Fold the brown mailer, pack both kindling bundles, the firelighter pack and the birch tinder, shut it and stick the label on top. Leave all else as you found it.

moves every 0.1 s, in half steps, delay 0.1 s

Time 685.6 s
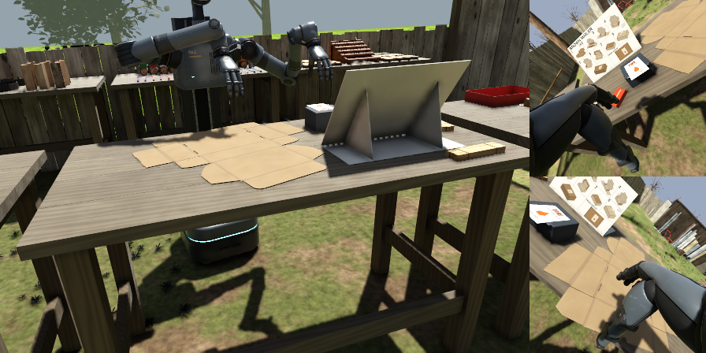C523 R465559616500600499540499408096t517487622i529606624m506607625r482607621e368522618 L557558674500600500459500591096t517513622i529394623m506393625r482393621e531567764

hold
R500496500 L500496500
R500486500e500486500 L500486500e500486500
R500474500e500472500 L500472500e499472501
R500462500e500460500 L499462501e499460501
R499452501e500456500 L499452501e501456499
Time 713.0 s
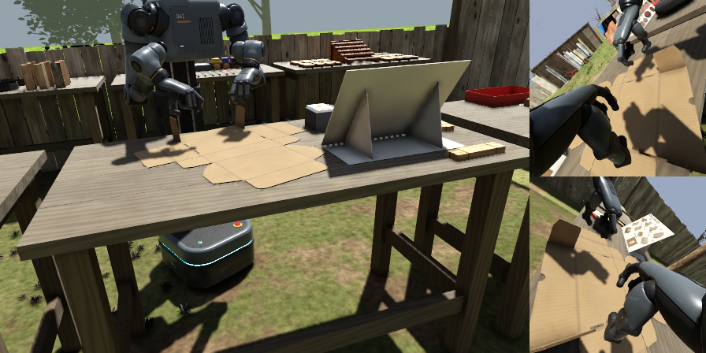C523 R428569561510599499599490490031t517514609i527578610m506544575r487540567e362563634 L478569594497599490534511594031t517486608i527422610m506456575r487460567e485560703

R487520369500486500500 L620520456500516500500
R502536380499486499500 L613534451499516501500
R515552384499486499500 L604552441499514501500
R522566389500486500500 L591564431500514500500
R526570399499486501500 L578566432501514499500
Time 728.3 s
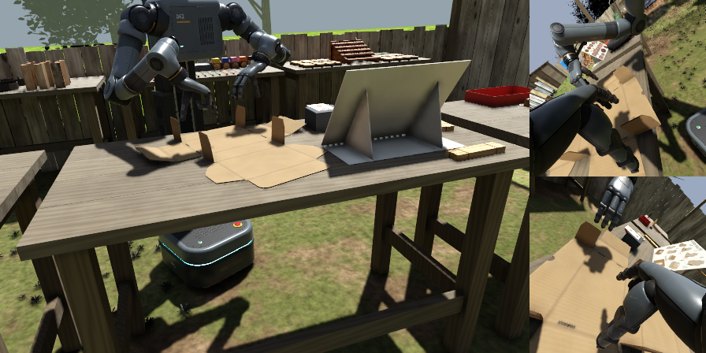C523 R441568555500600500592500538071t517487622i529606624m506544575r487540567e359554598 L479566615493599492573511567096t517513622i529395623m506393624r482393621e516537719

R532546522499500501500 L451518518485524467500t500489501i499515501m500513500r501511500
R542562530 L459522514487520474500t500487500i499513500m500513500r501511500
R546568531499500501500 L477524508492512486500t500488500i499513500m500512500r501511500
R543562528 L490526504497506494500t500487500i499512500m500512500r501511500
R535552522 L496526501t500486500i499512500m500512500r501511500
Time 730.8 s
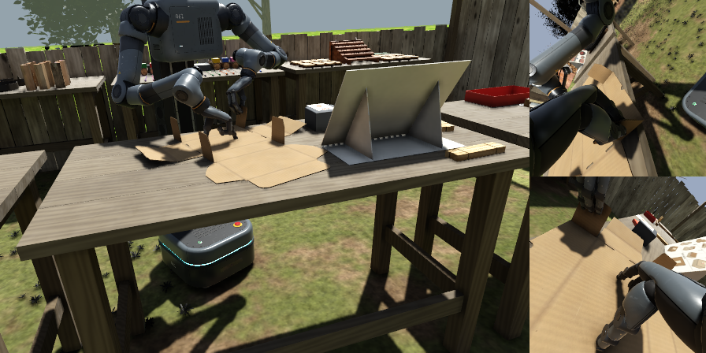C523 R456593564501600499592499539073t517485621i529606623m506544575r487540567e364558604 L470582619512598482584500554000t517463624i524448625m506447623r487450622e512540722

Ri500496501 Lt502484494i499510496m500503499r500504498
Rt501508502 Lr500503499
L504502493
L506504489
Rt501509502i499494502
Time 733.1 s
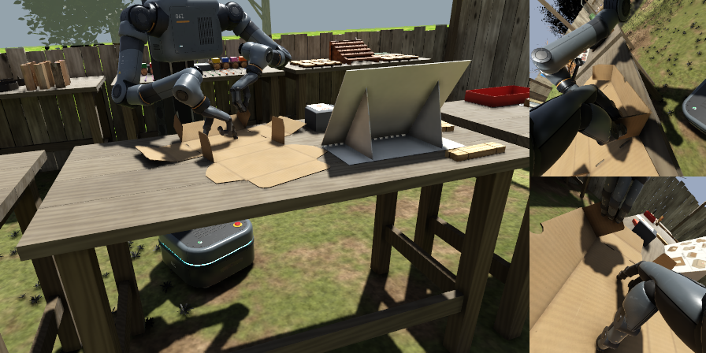C523 R456593564501600499592499539073t517485621i529606623m506544575r487540567e364558604 L475577606506599491584500554000t519463623i524449624m506448623r487448622e516539706

L534520446507498504500
L531528451507498504500
L528532457507500504500
L525532465506500503500
L519530471503498503500
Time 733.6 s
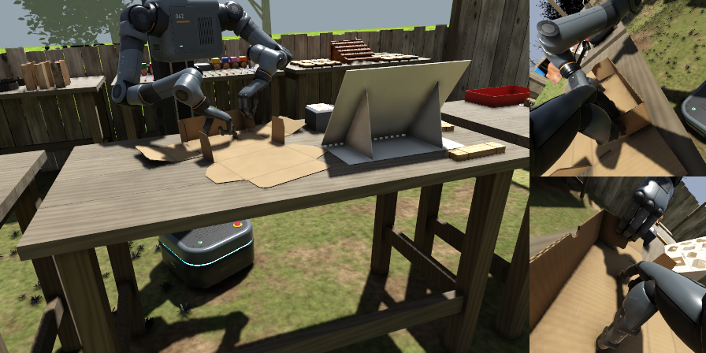C523 R456593564501600499592499539073t517485621i529606623m506544575r487540567e364558604 L482581595502600498584500554000t517463624i524449624m506448623r487448621e516538694

L515526478503498503500
L510520485t500491497i500504498m500501499r500503499
L507516487t500498500i500501500m500501500r500501500
L515512481t500501500i500499500m500499500r500499500
L531504466497500497500t500501500i500499500m500498500r500498500
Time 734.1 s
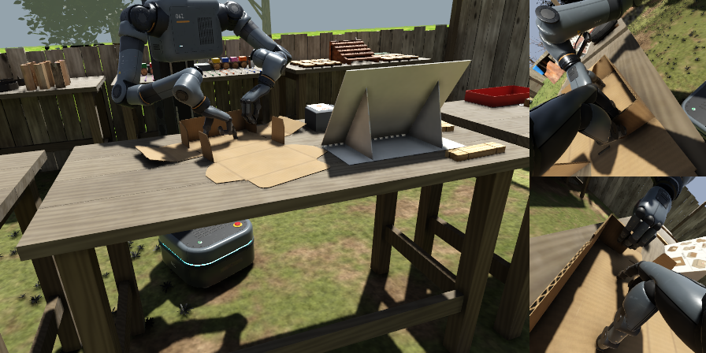C523 R456593564501600499592499539073t517485621i529606623m506544575r487540567e364558603 L484585592500600500584500554000t517464624i524448625m506447623r487448621e515539690

L542496452494500497500t500499500m500499500r500499500
L545492446493500496500t500500499m500499500r500499500
L544492448493500496500t500505500i501490501m500494501r499493499
R496536498 L543496446493500496500t500511500i501486500m500488501r499487500
L541500445493500496500t500515500i502483500m500483501r499483500
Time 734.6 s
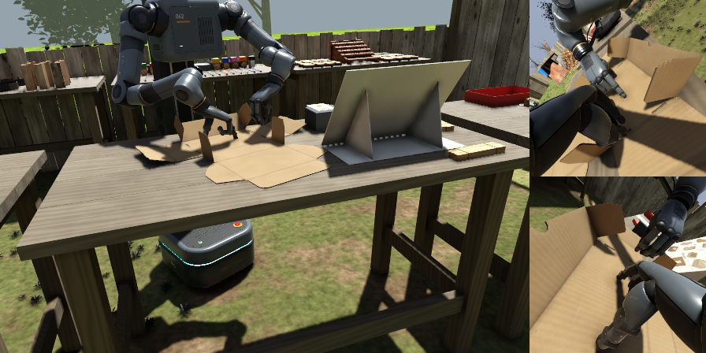C523 R456593564501600500592499539073t517485621i529606623m506544575r487540567e364558603 L494583580504600494584500554008t517467624i524443625m506443624r487443621e516535682

L539500442494500497500i501487500r499489500
L539500442494498497500t500506500m500492500r499492500
L539500442493498496500
L539502442493500496500
Rt500507501 L537502443495500494500
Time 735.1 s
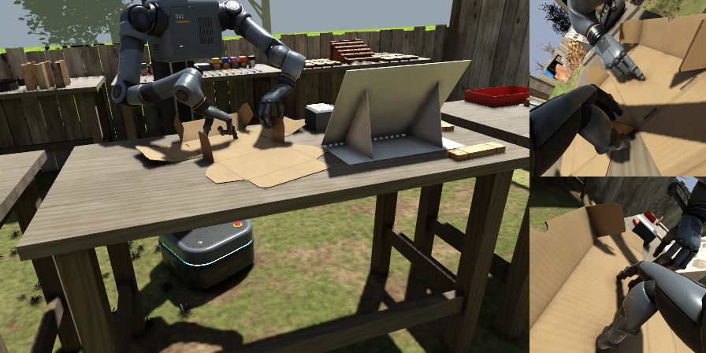C523 R456593564501600500592499539073t517485621i529606623m506544575r487540567e364558603 L504582565507599488584500554036t517480624i526427625m506427624r485428621e513531669

L531502451496500496500
L518504472
hold
hold
hold
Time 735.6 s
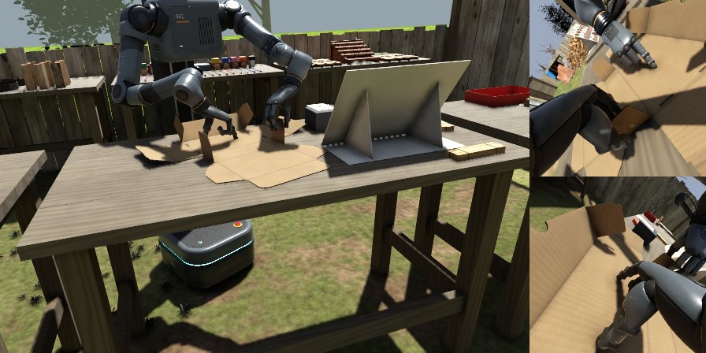C523 R456593564501600500592499539073t517485620i529606623m506544575r487540567e364558603 L509581558509598485584500554037t517480624i526427625m506427624r485427621e510526661

hold
hold
Rt500507502 L504508493
hold
L503506494
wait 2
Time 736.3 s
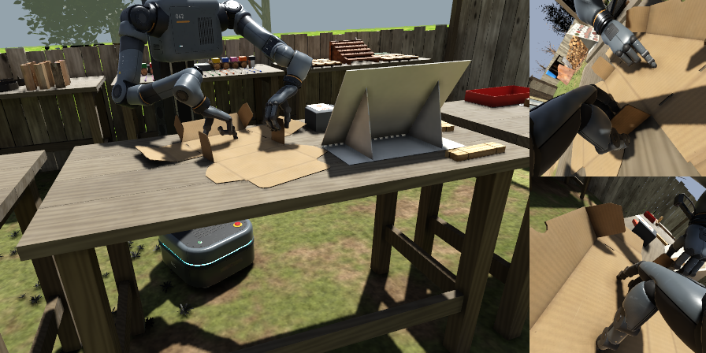C523 R456593564501600500592499539074t517485620i529606623m506544575r487540567e364558603 L509582558510598485584500554037t517480624i526427625m506427624r485427621e510526661

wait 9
R496536498
hold
hold
hold
hold
Rt499507501
hold
hold
Lt500496500i500503500m500502500r500502500
Li500503499m500501500r501506500
Lt500491499i500506499m500502500
Lt500496500i500505500m500504500r500503500
Rt500507502 Lt500496500m500505500r500505500
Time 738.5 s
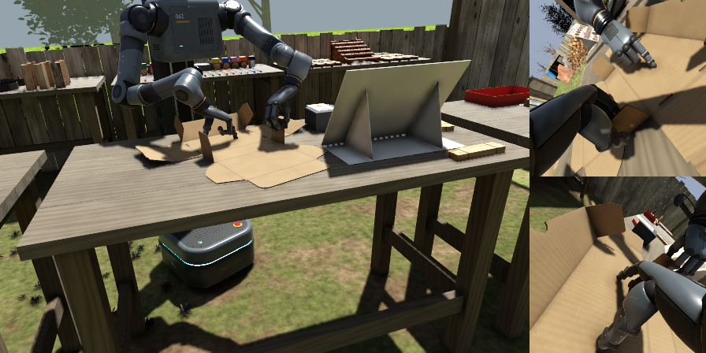C523 R456593564501600500592499539073t517485620i529606623m506544575r487540567e364558604 L509582558510598485584500554027t517474623i525432624m506429624r486433621e510526661

Lt500497500i500504500m500505500r500505500
Lt500497500i500505500m500505500r500505500
Lt500496500i500505500m500505500r500505500
Lt500496500i500505500m500505500r500505500
Lt500496500i500505500m500505500r500505500
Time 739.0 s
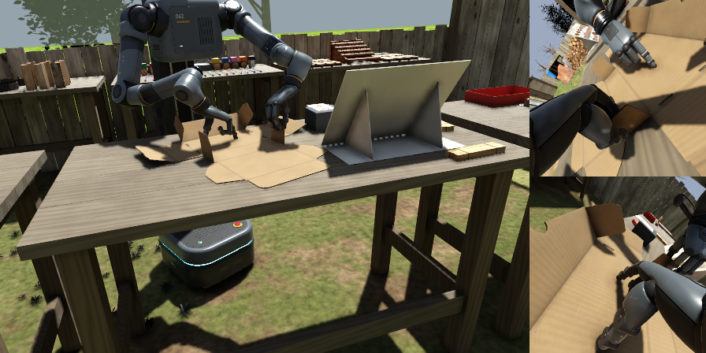C523 R456593564501600500592499539073t517485621i529605623m506544575r487540567e364558604 L509582558510598485584500554015t517469624i525439625m506437624r486439621e510526661

Lt499496500i500505500m500505500r500505500
Lt499496500i500505500m500505500r500505500
Lt500496500i499506500m500505500r500505500
Lt500495500m500505500
Lt500497500i500502500m500505500
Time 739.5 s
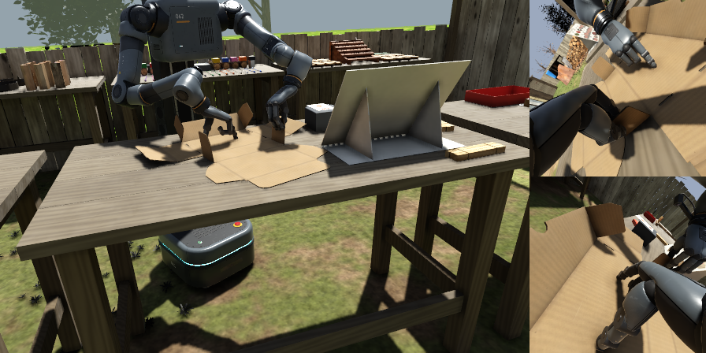C523 R456593564501600500592499539073t517485621i529606623m506544575r487540567e364558604 L509582558510598485584500554002t517464624i524446625m506444625r487447621e510526661

Lt501495498i500504498m500500499r500504500
Lt501489496i499507497m500501499
L502506496500500500500t502484494i499510496m500502498r500503499
L499502499499500499500i499509496r500504498
L496496504497500497500t502484494i499510496m500503498
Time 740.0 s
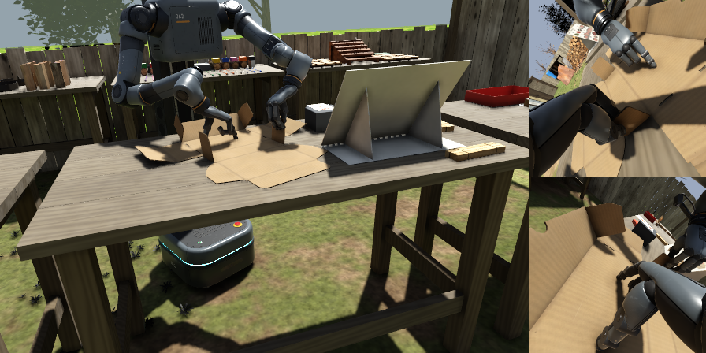C523 R456593564501600500592499539073t517485621i529606623m506544575r487540567e364558604 L509582558510598485584500554000t516462623i524447625m506447624r487449622e510527661

L487490512494500497500m500503499
L480486519493500496500r500503499
L472486526492500494500m500502499
L468490533489500494500
L463496540489500494500t504483494i499508497
